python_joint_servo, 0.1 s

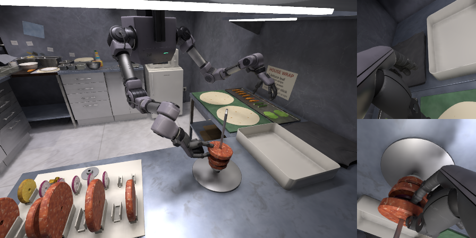R joints 34 4 70 48 -78 126, 686 -151 141, 56 83 -3, -9 2 -100, 7, tips 15 32 124, 22 64 126, 5 45 63, -12 43 55, -28 40 50. L joints 28 27 95 26 -86 2, 592 424 207, 0 0 -100, -100 0 0, 96, tips 15 12 123, 26 -105 124, 5 -106 125, -16 -106 122, -40 -102 103. Torso joints 573. Base. Camera 1020 -592 590, -67 55 -50, 63 78 1
right.servo_j([0.595, 0.078, 1.228, 0.839, -1.363, 2.201])
right.gripper.move(0.007)
right.move_thumb(0.015, 0.032, 0.124)
right.move_index(0.022, 0.064, 0.126)
right.move_middle(0.005, 0.045, 0.063)
right.move_ring(-0.012, 0.043, 0.055)
right.move_little(-0.028, 0.040, 0.050)
left.servo_j([0.485, 0.463, 1.665, 0.458, -1.493, 0.043])
left.gripper.move(0.096)
left.move_thumb(0.015, 0.012, 0.123)
left.move_index(0.026, -0.105, 0.124)
left.move_middle(0.005, -0.106, 0.125)
left.move_ring(-0.016, -0.106, 0.122)
left.move_little(-0.040, -0.102, 0.103)
torso.move(0.573)
base.move(0.000, 0.000, 0.000)

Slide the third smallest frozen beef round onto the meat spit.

right.servo_j([0.595, 0.077, 1.229, 0.836, -1.362, 2.204])
right.move_thumb(0.015, 0.031, 0.124)
right.move_index(0.022, 0.063, 0.126)
right.move_ring(-0.012, 0.043, 0.056)
